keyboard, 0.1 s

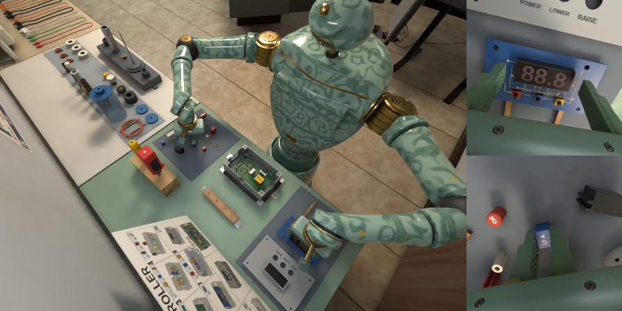R -165 734 496, 0 100 0, -99 0 -13, 15. L 219 711 101, 0 100 -1, -71 1 70, 86. Base. Camera 1616, 0 86 51, 100 0 0

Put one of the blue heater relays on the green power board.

R> d1 r21 s1 x15
